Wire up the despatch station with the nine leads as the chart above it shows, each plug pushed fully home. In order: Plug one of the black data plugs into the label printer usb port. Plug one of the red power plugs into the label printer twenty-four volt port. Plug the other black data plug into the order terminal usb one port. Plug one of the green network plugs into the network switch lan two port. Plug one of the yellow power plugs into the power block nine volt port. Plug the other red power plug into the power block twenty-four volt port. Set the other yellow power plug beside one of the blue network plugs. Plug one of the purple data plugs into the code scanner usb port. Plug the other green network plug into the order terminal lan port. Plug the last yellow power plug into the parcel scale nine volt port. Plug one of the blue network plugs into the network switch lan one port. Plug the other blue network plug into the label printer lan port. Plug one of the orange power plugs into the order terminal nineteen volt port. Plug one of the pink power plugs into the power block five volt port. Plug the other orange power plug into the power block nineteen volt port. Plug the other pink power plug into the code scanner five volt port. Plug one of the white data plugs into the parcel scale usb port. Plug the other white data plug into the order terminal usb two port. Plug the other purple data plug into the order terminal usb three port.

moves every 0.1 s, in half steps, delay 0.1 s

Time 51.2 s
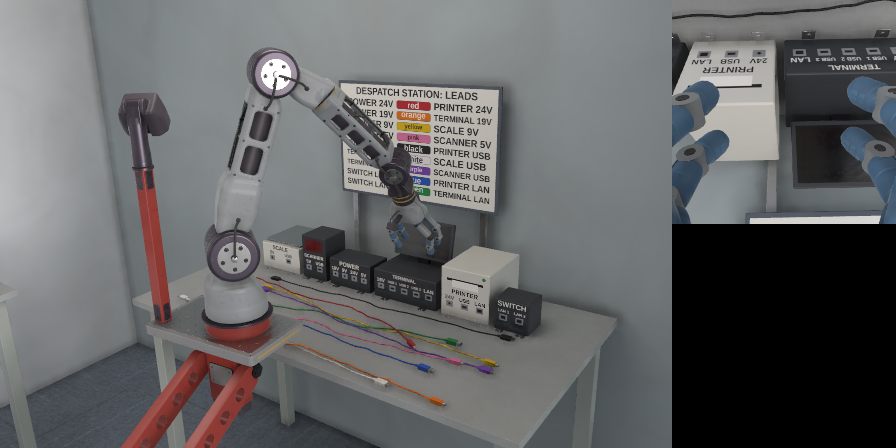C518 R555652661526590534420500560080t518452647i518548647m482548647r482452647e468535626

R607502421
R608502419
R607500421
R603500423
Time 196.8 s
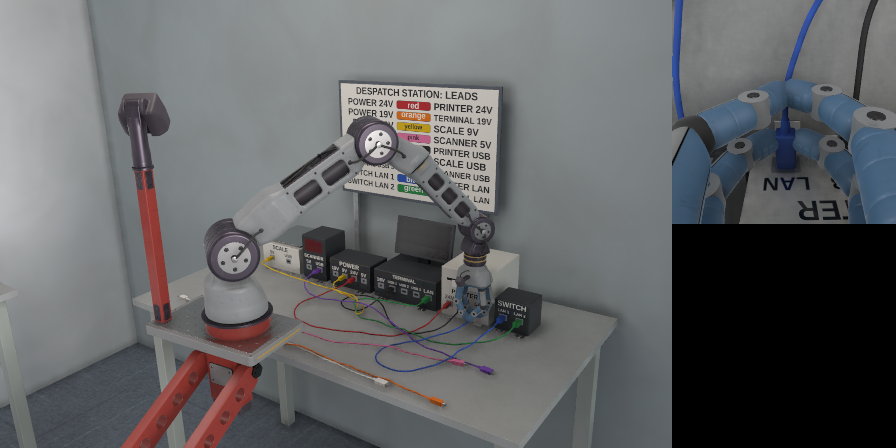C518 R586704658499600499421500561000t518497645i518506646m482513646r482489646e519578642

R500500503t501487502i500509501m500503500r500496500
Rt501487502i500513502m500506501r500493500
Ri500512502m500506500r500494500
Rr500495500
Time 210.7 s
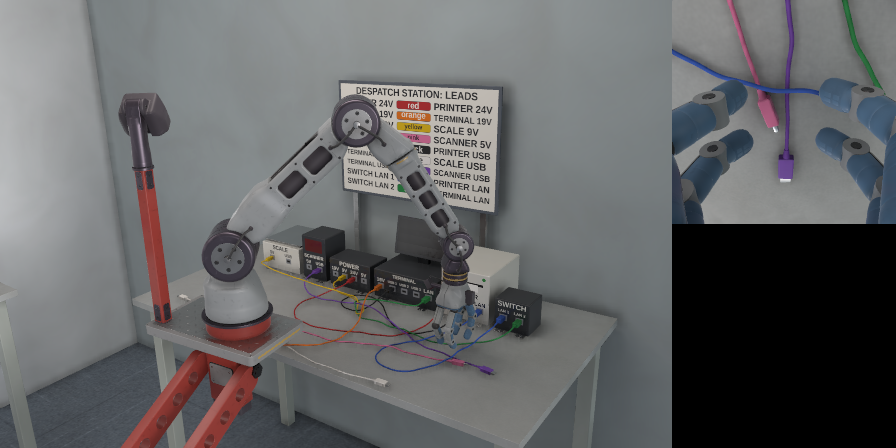C518 R565699620500600500566500575044t519470646i518530646m482530647r482470646e508560620

R413500520500464500500
R422500516500470500500
R448500512500480500500
R473500503500490500500
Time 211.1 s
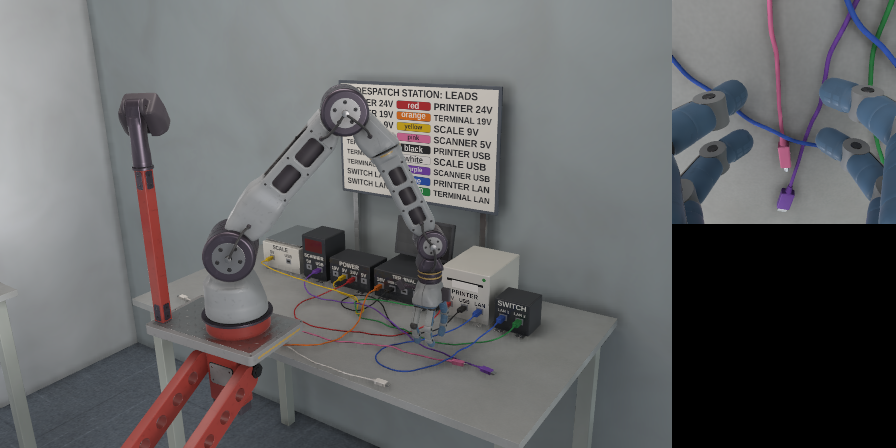C518 R551700623501600500550500587044t519470646i518530646m482530647r482470646e503555622

hold
R500500500
hold
R503500500t500501500i500499500m500498500r500502500
R512504494t500505500i500495500m500495500r500505500
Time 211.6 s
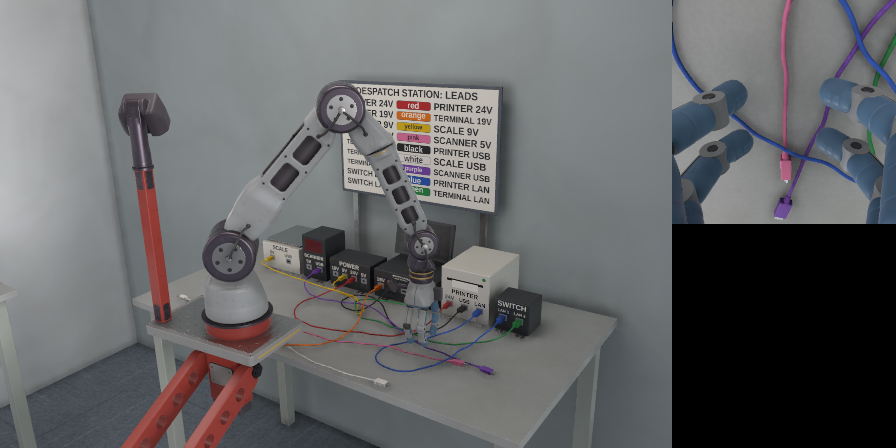C518 R547699624501600500546500589044t519470646i518530646m482530647r482470646e501554622

R526508487t500508500i500492500m500492500r500508500
R550512474t500510500i500490500m500495500r500510500
R570516463500498503500t500505500i500496500m500495500r500505500
R583520458t500503500i500496500m500495500r500504500
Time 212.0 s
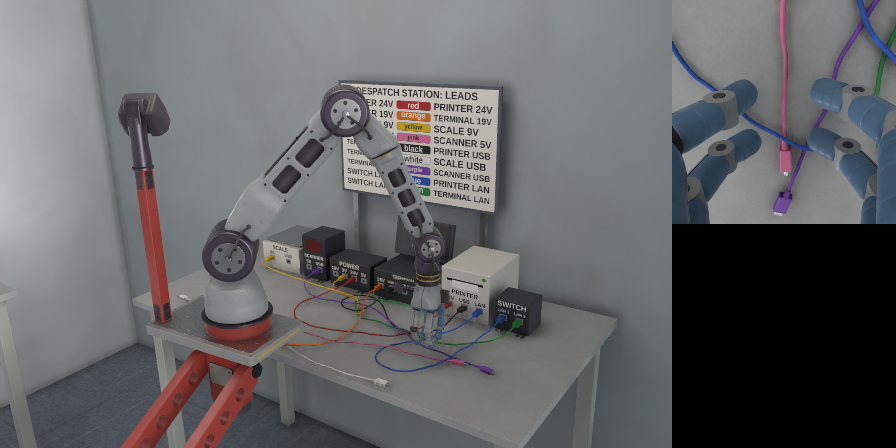C518 R555701620500600500546500589026t519480646i518522646m482523647r482479647e507559619

R583524458500500500500t500503499i500496499m500495499r500505499
R566530466t500510496i500485495m500486495r500515495
R543538477t500500501i500499500m500499500r500500501
R521536491t500503499i500495498m500493498r500506498
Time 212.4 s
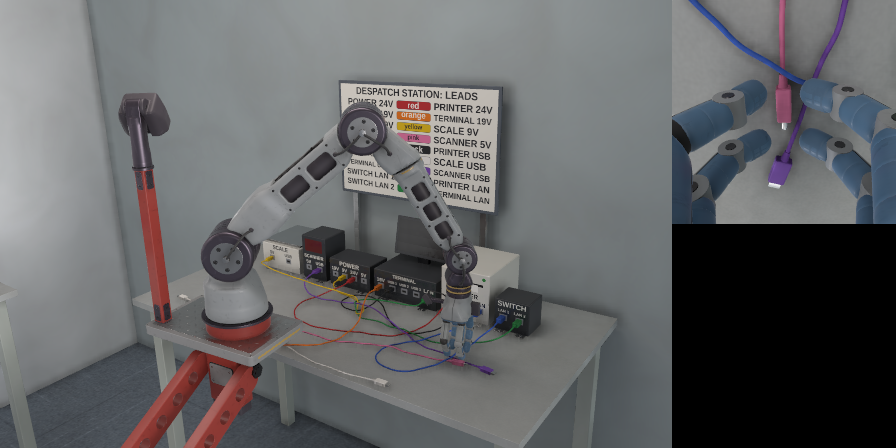C518 R569706613499600500546500589015t519484645i518515645m482516645r482486645e514567615

R507528497t500495502i500506503m500506503r500493502
R491514506t500497501m500505502
R478506511
R470500515
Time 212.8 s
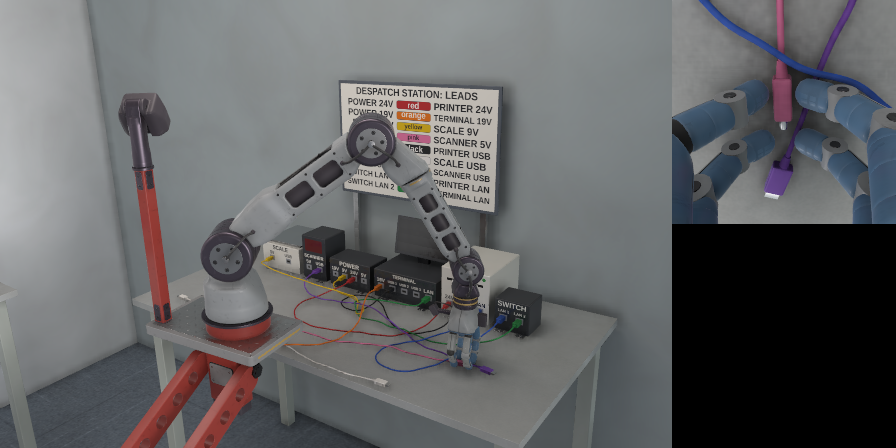C518 R570712612500600500546500589018t519482646i518517646m482517646r482483646e517571615

R463502518i500502500
R469502517
R476504513
R488504506i500502501
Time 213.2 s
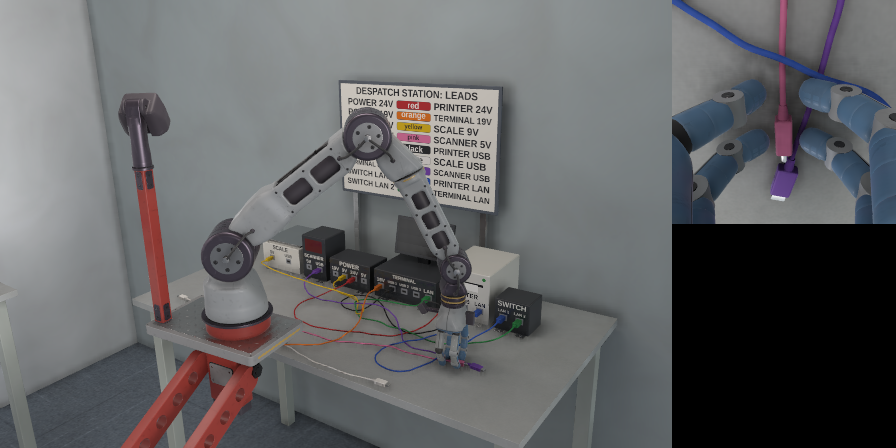C518 R564712615500600500546500589020t519482647i518518646m482518647r482482646e515568617

hold
hold
R493504500t500502500i500501501m500498500r500501500
R490504500t500505500i500497501m500495500r500504500
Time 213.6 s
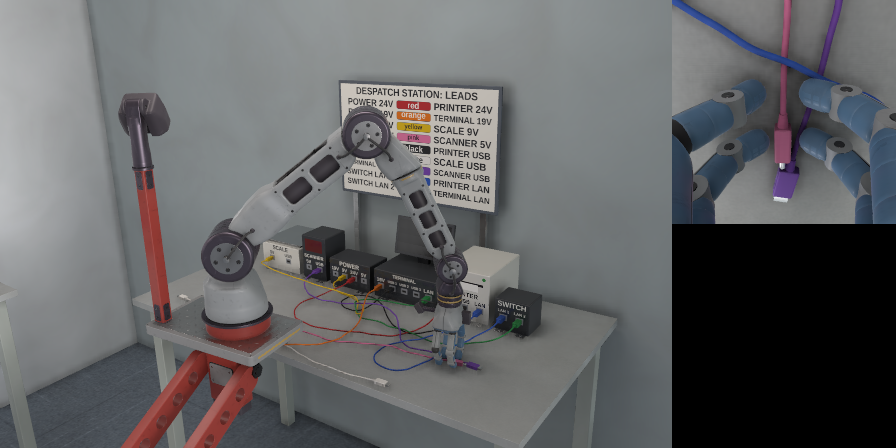C518 R563712616500600500546500589020t519482647i518518646m482518647r482482646e515568617

R491504499
Rt500505500i500496500m500495500r500504500
Rt500505500i500496500m500495500r500504500
Rt500505500i500496500m500494500r500504500
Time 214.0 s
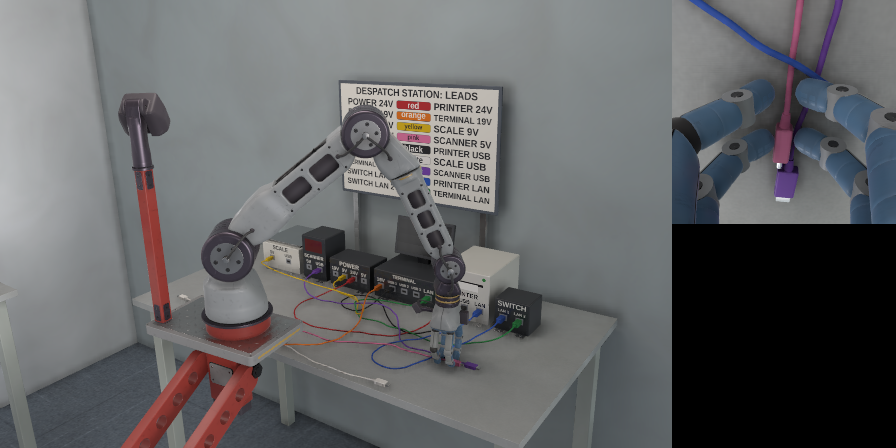C518 R562712616500600501546499589010t519489647i518514646m482514647r482486646e514567617

Rt500505500i500496500r500499500
Rt500505500i500496500m500493499r500499500
Rt500505500i500496500m500498499
Rt500505500i500496500
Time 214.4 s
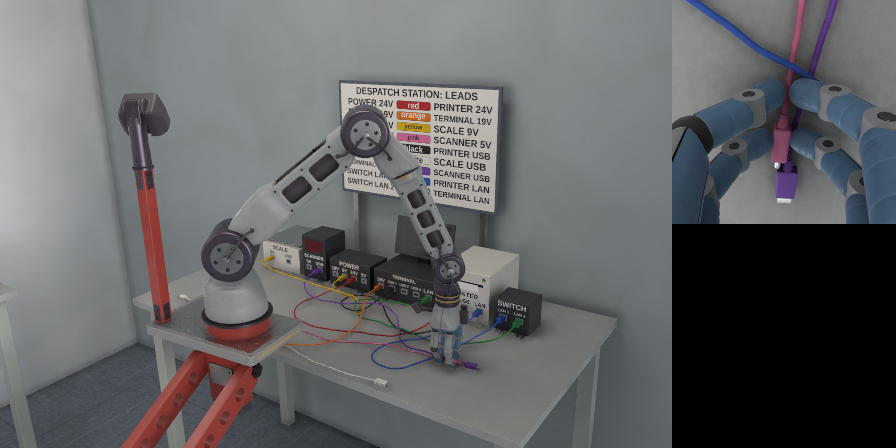C518 R562712616500600500546500589000t519495647i518511646m482511647r482484647e514567617

Rt500505500i500496500
Rt500501499i500498499m500497499r500503499
Rt500509495i500486494m500484494r500515494
Rt500517489i500474486m500473486r500527487
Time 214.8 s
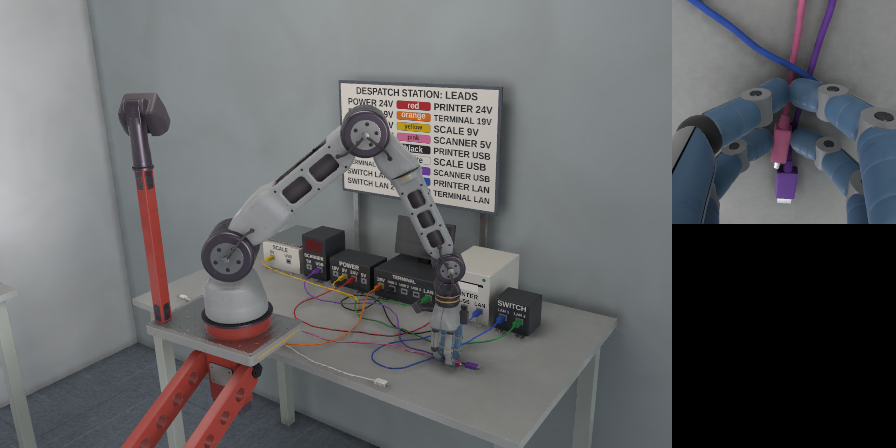C518 R562712616500600501546500589000t519497647i518510646m482511647r482485647e514567617

Rt500522486i500468481m500467480r500533482
hold
Rt500520488i500470482r500531483
R500498500
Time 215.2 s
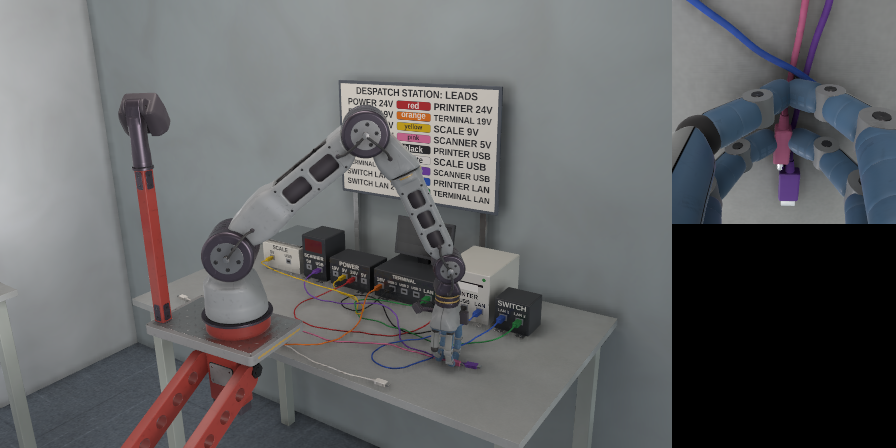C518 R562712616500600500546500589000t519499646i518509646m482510646r482488646e515567617

R500482500
R498458503500498500500
R491430513500494500500
R477422533500484500500
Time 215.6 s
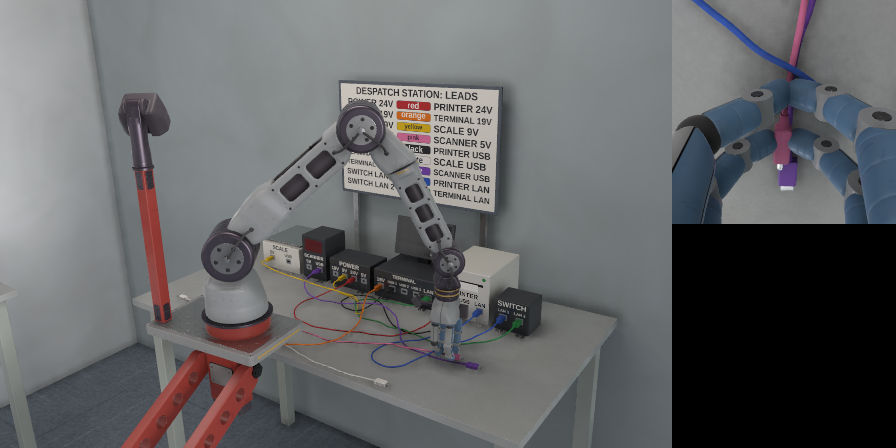C518 R561704617500600500544500590000t519499646i518509646m482509646r482488646e509562618

R453446570499468502500
R431476601499456502500
R421490616500448500500
R418492616502446501500
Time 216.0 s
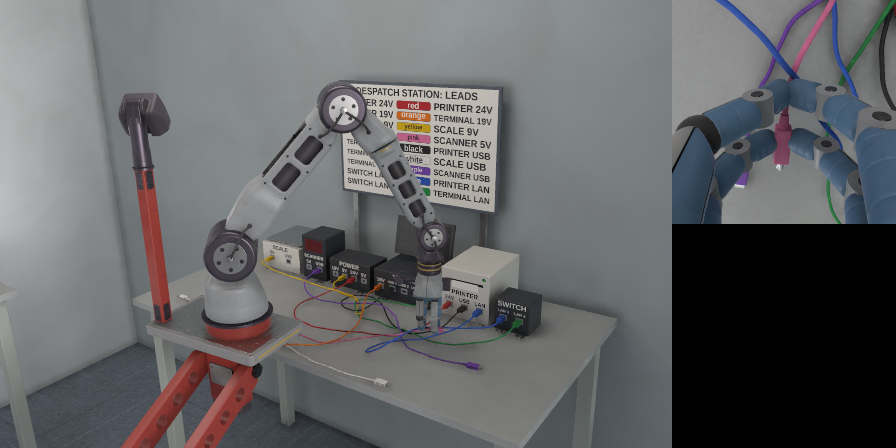C518 R548696636500600500516500599000t519499646i518509646m482509646r482488646e499553629

R420494617502448501500
R421494616502448501500
R421494616502448501500
R421494616500448503500
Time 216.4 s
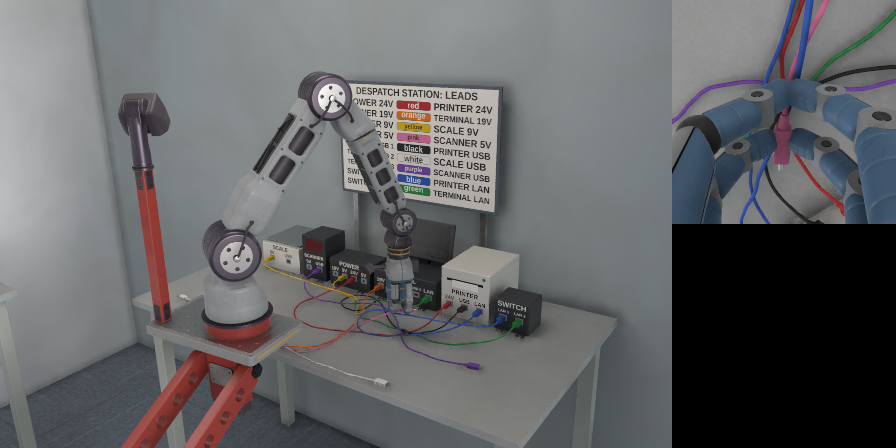C518 R532695661500600500478500598000t519499646i518509646m482509646r482488646e490549643

R420494617502448501500
R420494617502448501500
R421494616502448501500
R423494617502448501500
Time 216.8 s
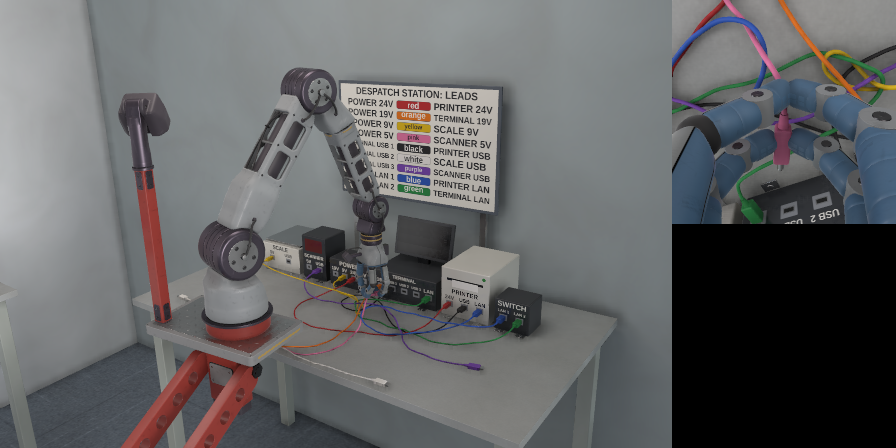C518 R517694682500600499447501585000t519499646i518509646m482509646r482488646e482548654

R424498615502448501500
R436510609502454501500
R467534589500468503500
R494552567500482503500
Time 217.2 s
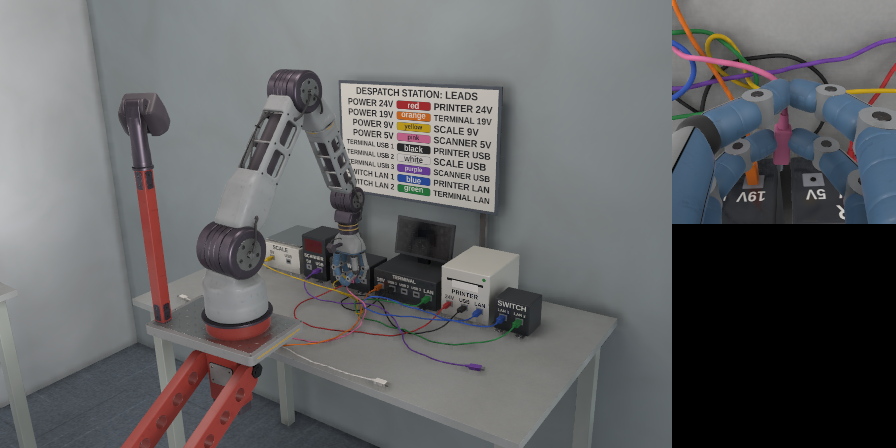C518 R502696708500600499420500560000t519499646i518509646m482509646r482488646e473552671

R509552543
R511538522
R509520509
R503506502501500498500
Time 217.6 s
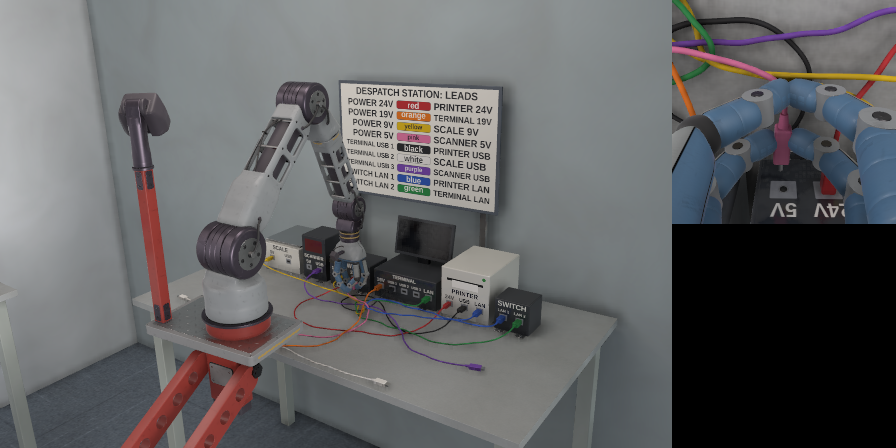C518 R504704714499600499418500557000t519499646i518509646m482509646r482488646e477559678

hold
hold
hold
R505498506499498502500
R508496513498494503500
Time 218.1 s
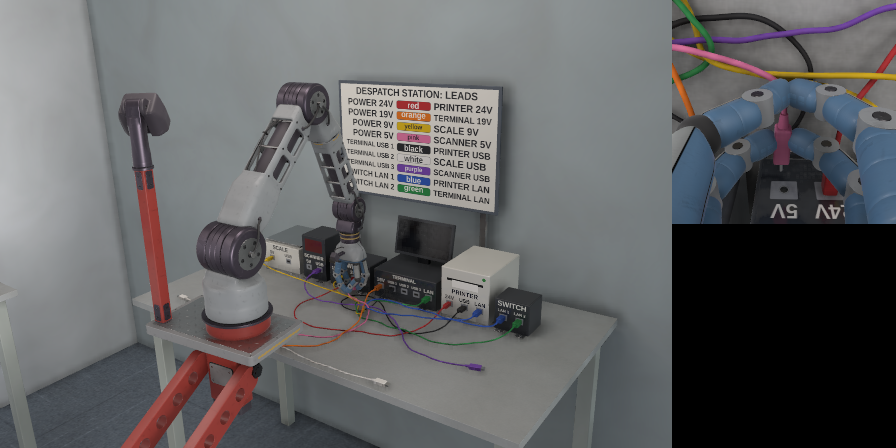C518 R504704714500600499418500557000t519499646i518509646m482509646r482488646e477559678

R510496517498494503500
R510496517496494502500
R513498516
R510500514
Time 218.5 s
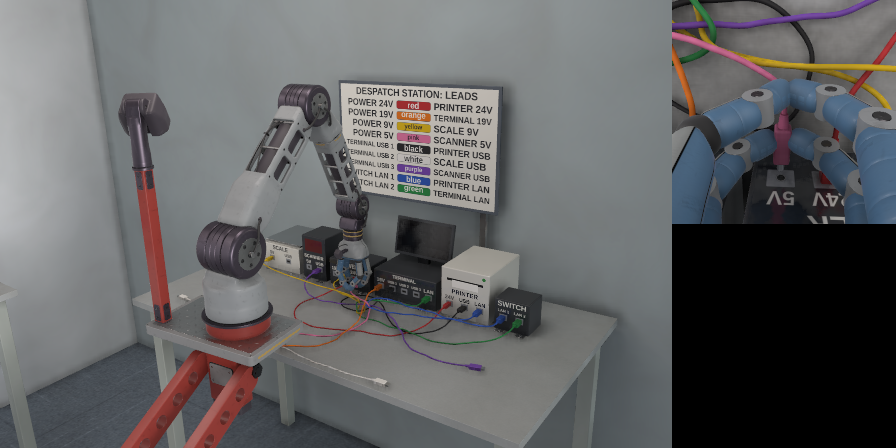C518 R507704717498600497415500553000t519499646i518509646m482509646r482488646e478561680

R509500511
R510500514
R511498515
R511498515
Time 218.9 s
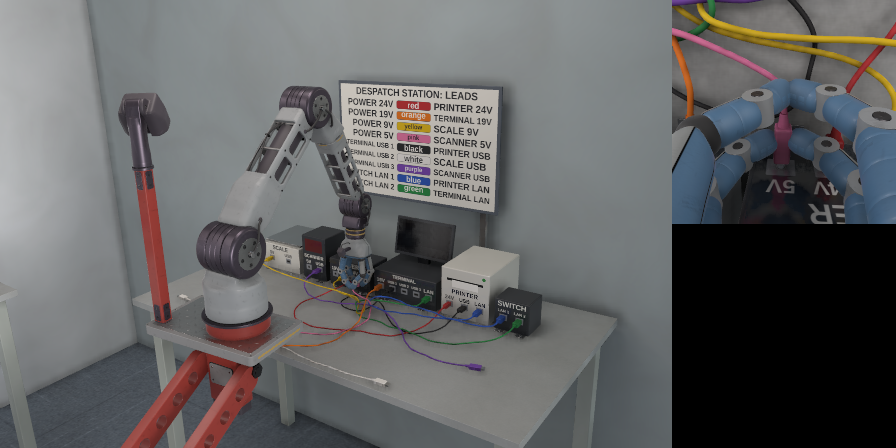C518 R508704719497600496415500553000t519499646i518509646m482509646r482488646e478562680

R510498514
hold
hold
R504500505m500468481r500530483
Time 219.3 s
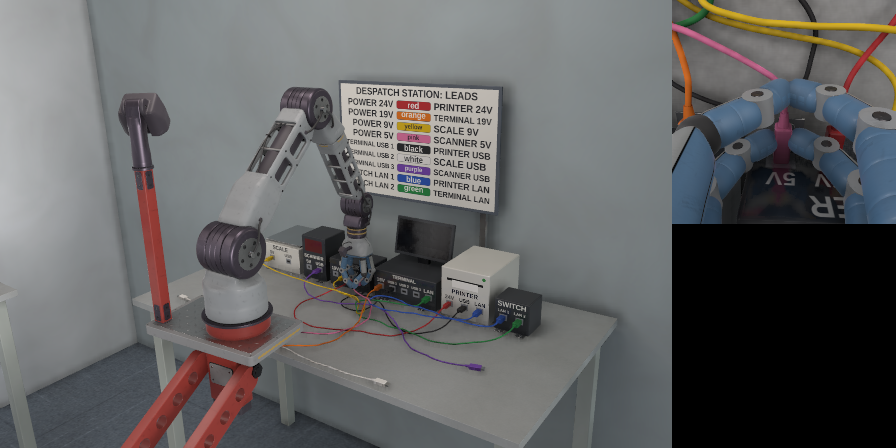C518 R509704720497600496415500553000t519499646i518509646m482510646r482488646e479562681

Rt499512492i500478488m500476487r500523489
R502498504t500497498i500494497m500493496r500508497
R502498501t500486501i500506501m500505500r500497501
Rt500486501i500508501m500507500r500496500
Rm500507500r500496500
Rm500504500
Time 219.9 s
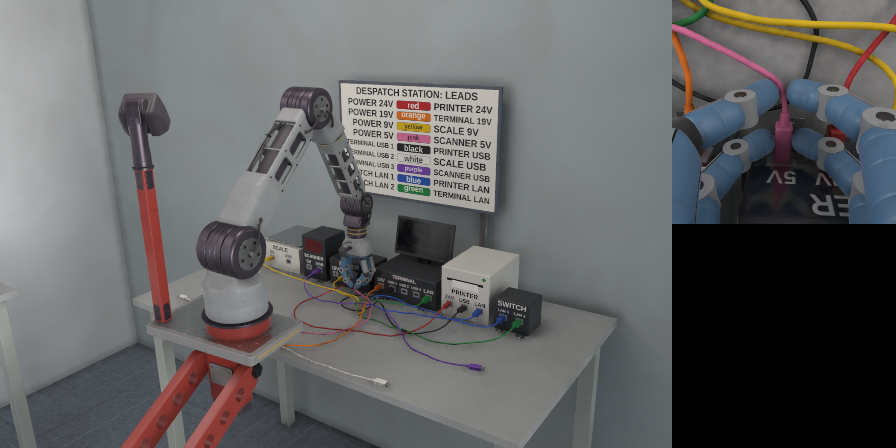C518 R509703720498600497415500553012t519485646i518513646m482515646r482485646e478562681

Ri500502500r500499500
R498498499t500498500i500503500m500503500r500498500
R497484498t500495500i500506500m500508500r500495500
R490466490t500492500i500509500m500512500r500492500
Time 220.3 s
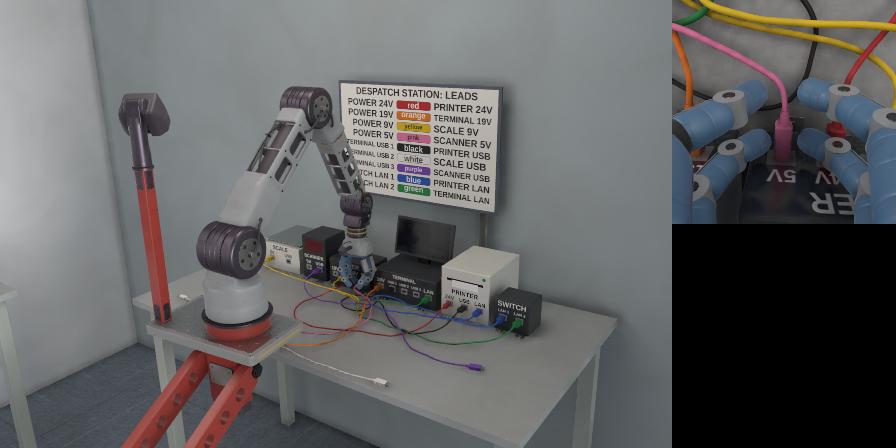C518 R509702720498600497415500553021t519481646i518518646m482519646r482481646e478561680

R467452467500496500500t500490500i500511500m500511500r500490500
R439448447500490500500t500492500i500509500r500491500
R405464451500472500500
R378486468500452500500
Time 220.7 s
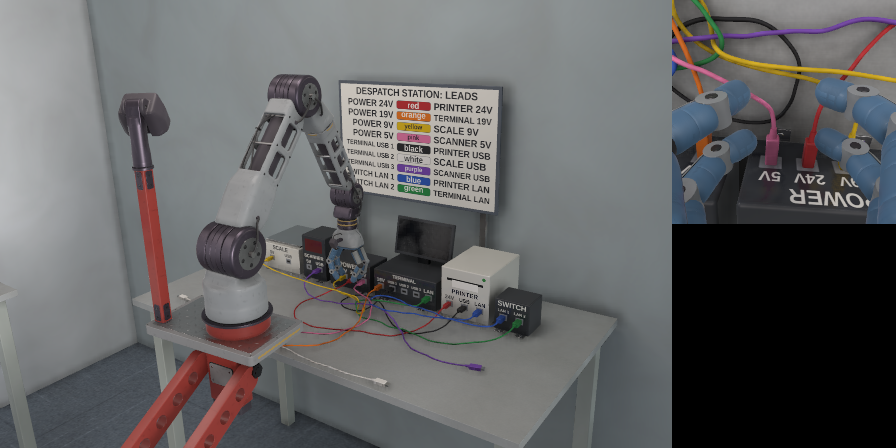C518 R500693713498600497413500549041t519471646i518529647m482529646r482471646e472553673

R366498479502442501500
R363500482502440501500
R363500482502440501500
R362500484502440501500
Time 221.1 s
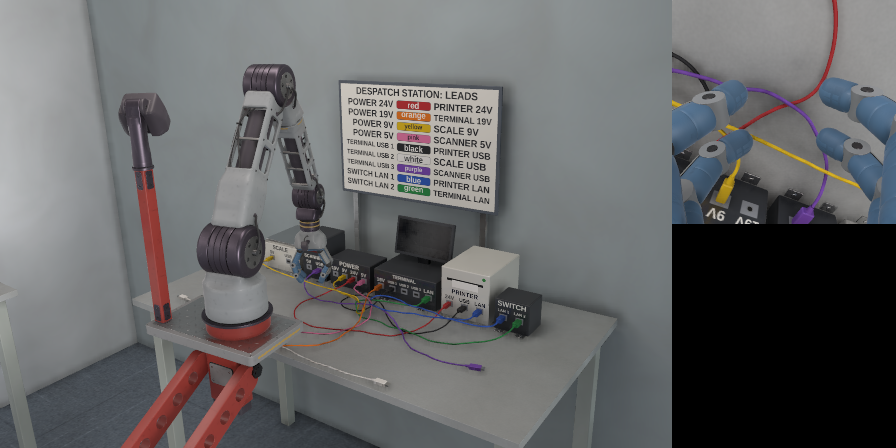C518 R468693708500600498400500504044t519470646i518530647m482530646r482470646e452545671

R363500482502440501500
R364500485502440501500
R364500485500440503500
R362502484500440503500
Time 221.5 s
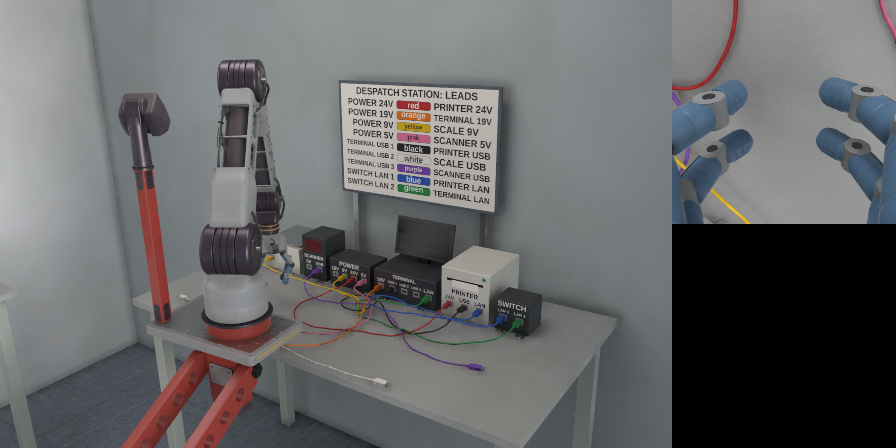C518 R439692705501600499408501460044t519470646i518530647m482530646r482470646e436542670

R365506483500444503500
R367512485500450503500
R374524487500458503500
R384530487500468503500
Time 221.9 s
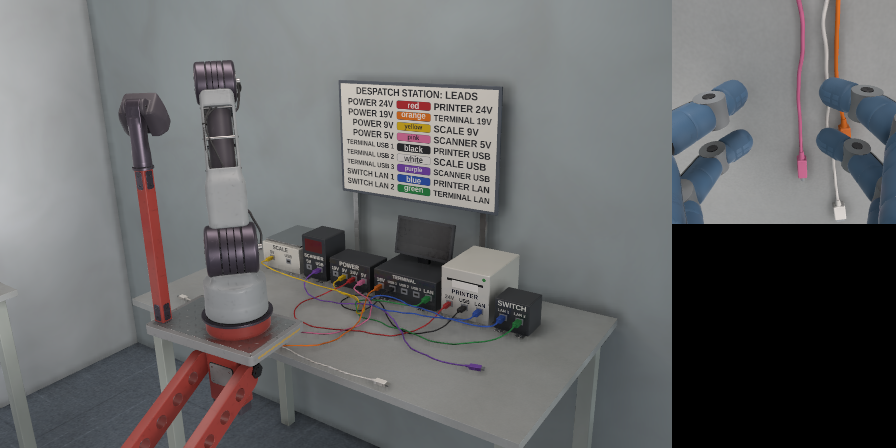C518 R411695701501600500429501430044t519470646i518530647m482530646r482470646e419543670

R414528491500480503500
R445520495500488503500
R473512500
hold
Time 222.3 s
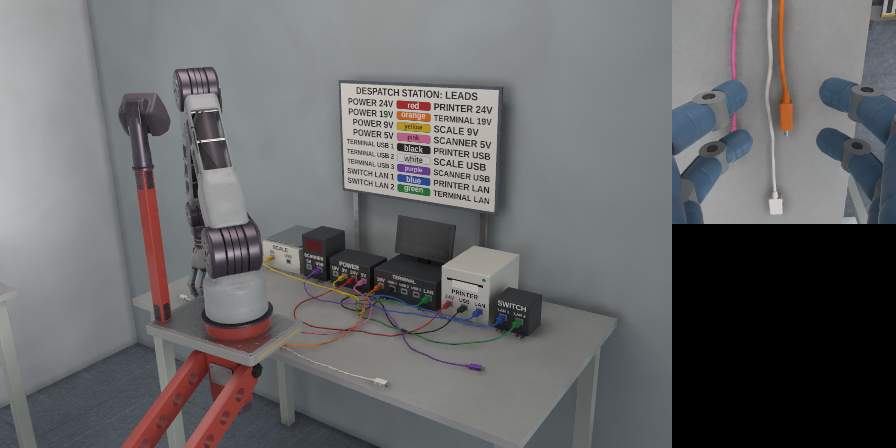C518 R398700700500600500437500422044t519470646i518530647m482530646r482470646e409547672

hold
hold
hold
R502512501t500501500i500498500m500499500r500501500
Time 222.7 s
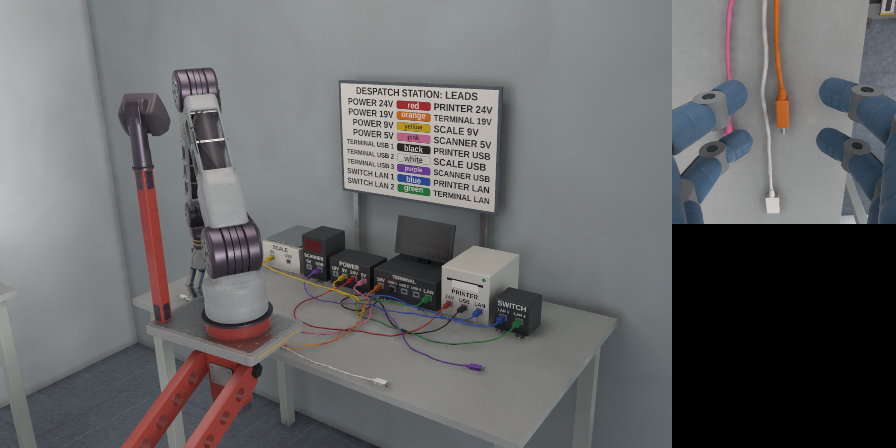C518 R398700700500600500437500423044t519470646i518530647m482530646r482470646e409547673

R503524500t500505500i500495500m500496500r500505500
R503540500t500508500i500492500m500492500r500508500
R503546500t500510500m500490500r500510500
R502542501t500504500i500495500m500496500r500505500
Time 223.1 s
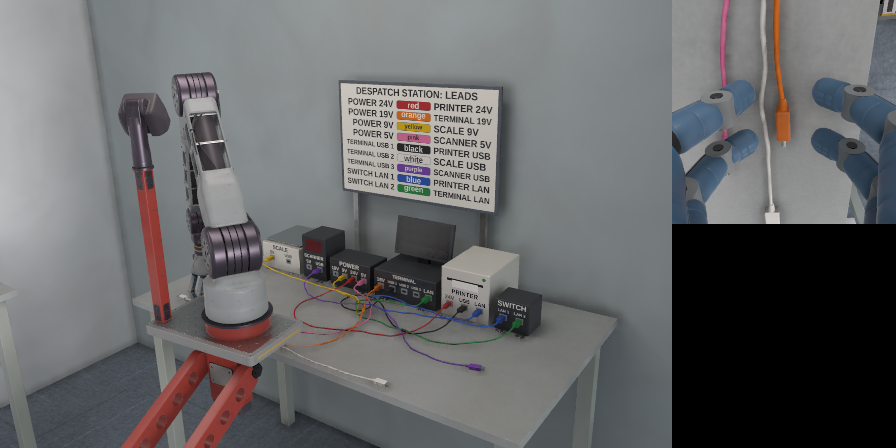C518 R398706700500600500437500423032t519477646i518524647m482525646r482475646e408550677

R500528497t500503500i500495500m500496500r500505500
R496514492500498500500t500502499i500495499m500496499r500504499
R489504488500494500500t500510497i500486495m500486496r500514495
R487500484500490500500t500501500i500499500m500499500r500501500
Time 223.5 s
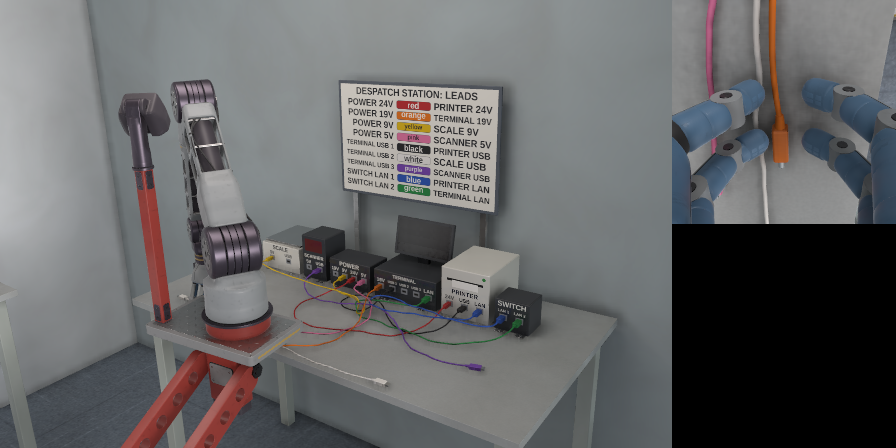C518 R398711699500600500437500422020t519482646i518518646m482518646r482482646e405555682

R489500485500490500500t500503500i500494499m500495499r500506499
R495504494t500496502i500506503m500505503r500494503
R500506503m500504502r500495502
R505508506t500497501
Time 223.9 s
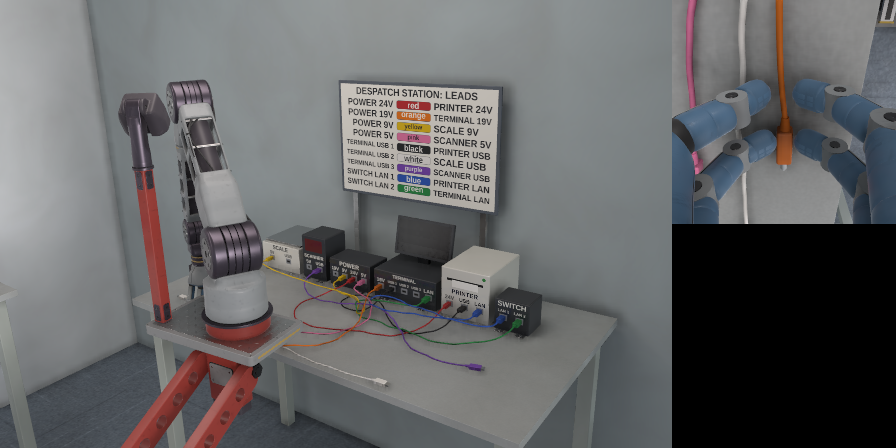C518 R396712697500600500442500419017t519483646i518516646m482517646r482484646e403556682

R505506506i500502500
R502504504
R500504503
hold
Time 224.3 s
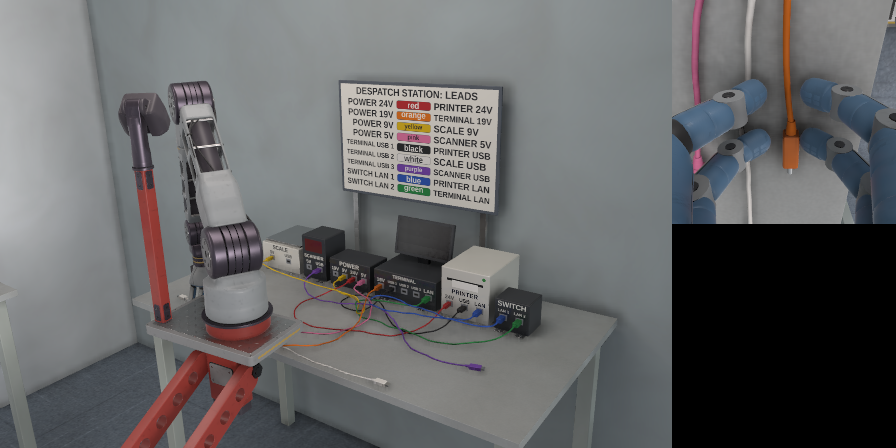C518 R397712698500600500442500419020t519482646i518518647m482518647r482482646e403556683

Rt500499500
Rt500501500i500499500m500498500r500501500
R498504503t500504500i500495500m500495500r500504500
hold
R498504503t500504500i500495500m500495500r500504500
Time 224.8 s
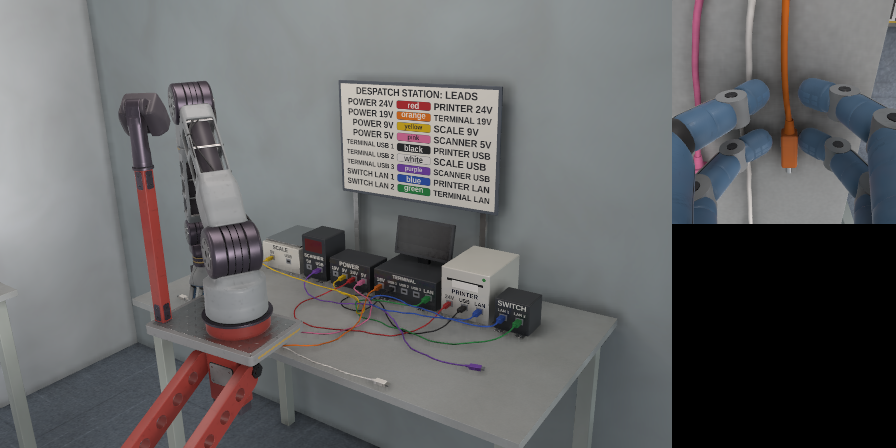C518 R397712698500600500442500419013t519485646i518515646m482515646r482485646e403556683

Rt500504500i500495500m500495500r500504500
Rt500504500i500495500r500504500
Rt500504500i500496500m500501500r500499500
Rt500504500i500495500m500501500r500499500
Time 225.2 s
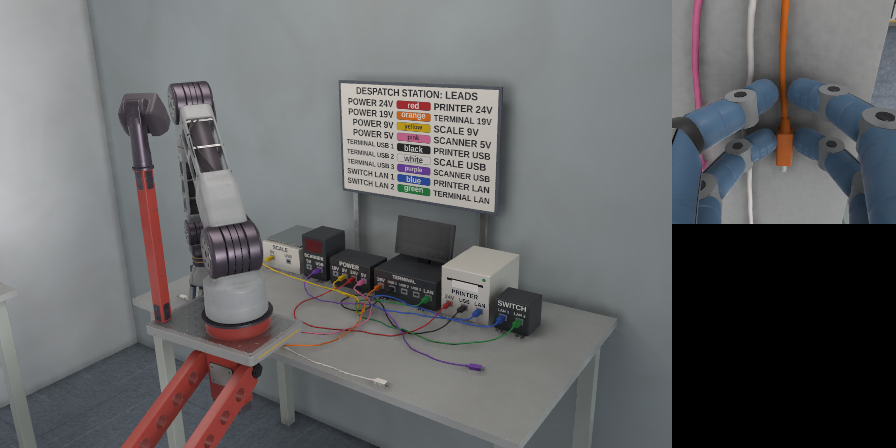C518 R396712698500600500442500419004t519490646i518510646m482513647r482487647e403556683

Rt500504500i500495500
Rt500504500
Rt500505500i500494500
R500506500t500506499
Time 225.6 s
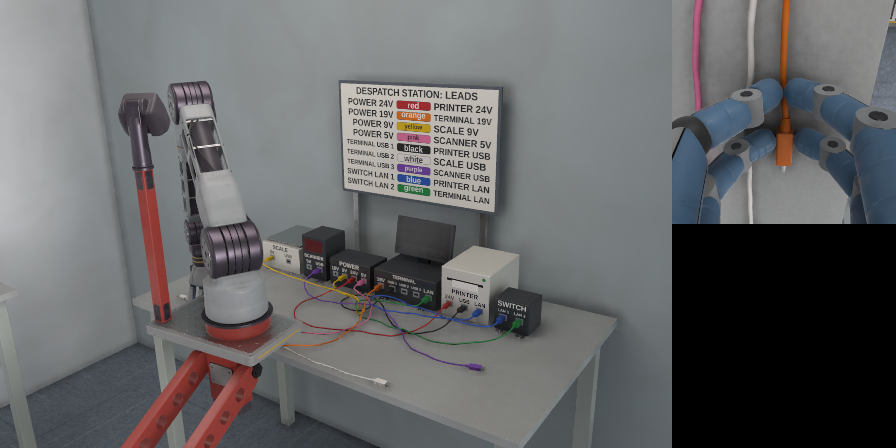C518 R396712698500600500442500419000t519492647i518508647m482514647r482486646e403556683

Rt500507499i500493499
Rt500508497i500490496m500492498r500507498
Rt500516491i500478488m500480491r500520491
Rt500524486i500467479m500470484r500530484
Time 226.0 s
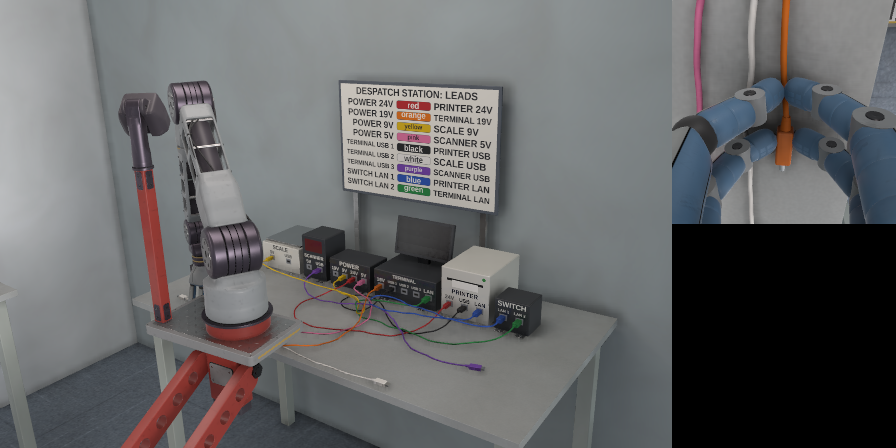C518 R396712698500600500441500419000t519494648i518507648m482512646r482488646e403556683

Rt500525485i500465477m500469482r500531482
Ri500467479r500530483
R501498498
R501482498
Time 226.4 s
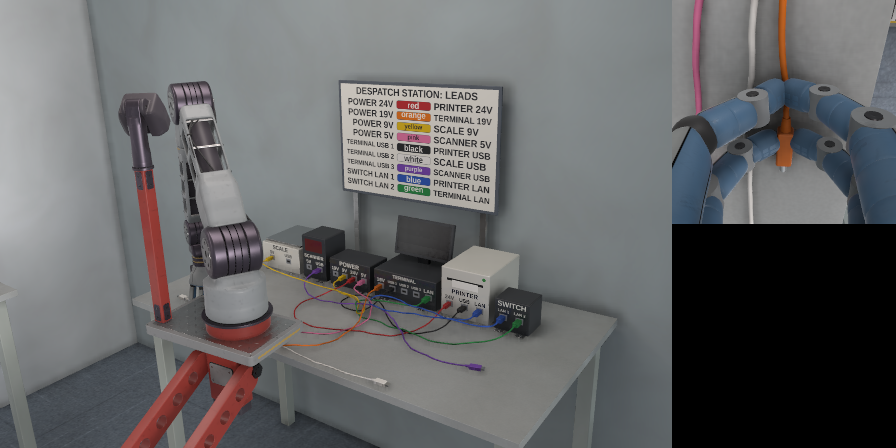C518 R396712698500600500442500419000t519496646i518506647m482511646r482489645e403556683

R504458501
R515430506500508500500
R537422514500522500500
R574446523500542500500
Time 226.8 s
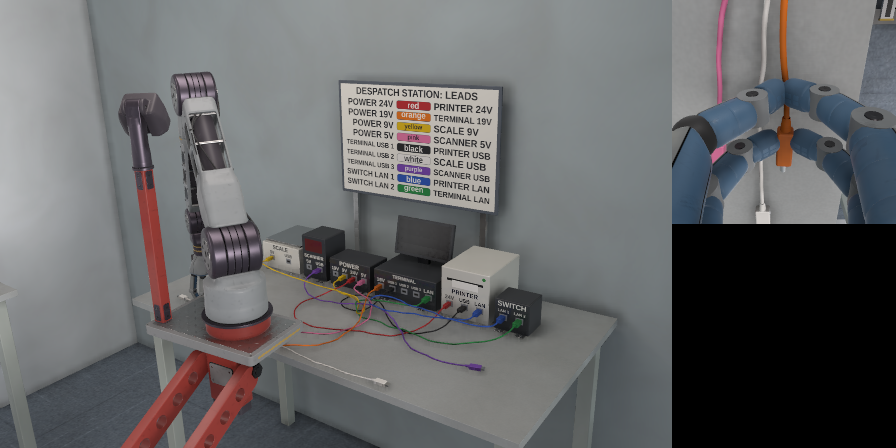C518 R399702699500600500438500421000t519496647i518506647m482511646r482489645e407550676

R605476535500558500500
R619490540500564500500
R620492538500566500500
R622494539498566499500
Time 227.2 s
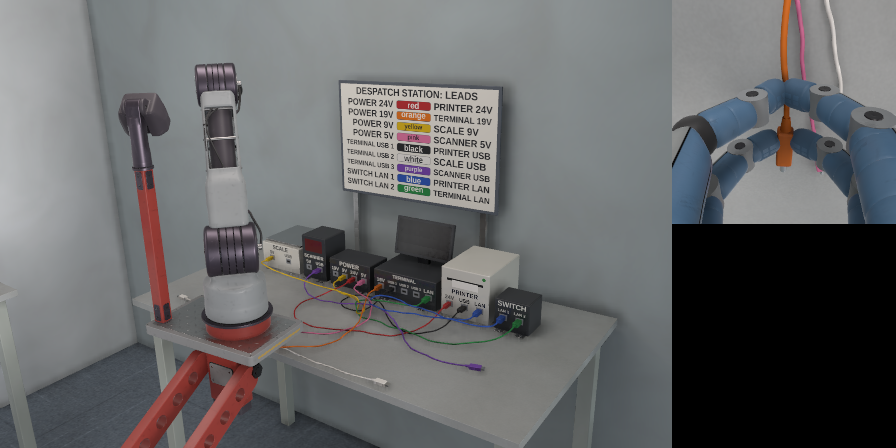C518 R423696707499600500409499458000t519496647i518506647m482511646r482489645e427544673

R621494541500566497500
R621494541500566497500
R621494541500568497500
R621494541500568497500
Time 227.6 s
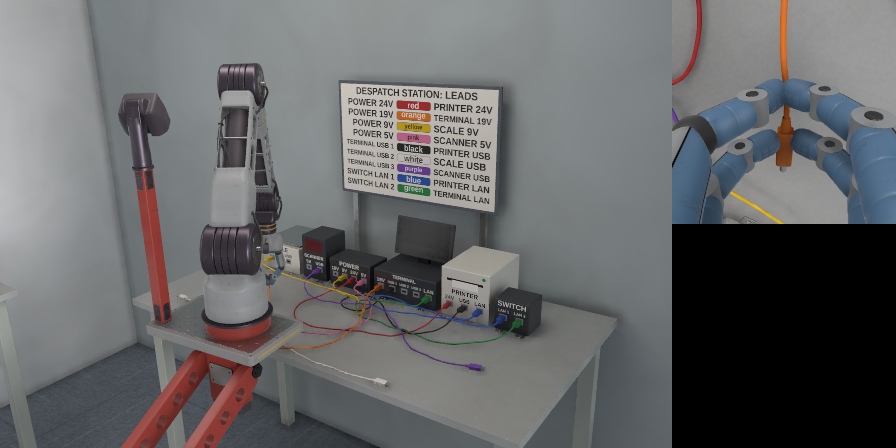C518 R449694715499600500400499505000t519496647i518506647m482511646r482489645e442546675

R621494541501566498500
R621498541501564498500
R612508542498558499500
R589532543498542499500
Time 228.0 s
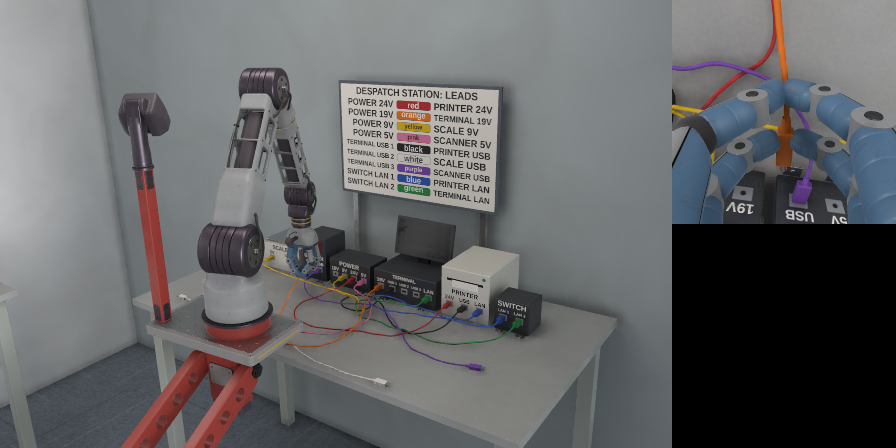C518 R474694723499600500413499549000t519496647i518506647m482511646r482489645e456550678

R562550541501524498500
R536550533
R519536521501502498500
R508520510
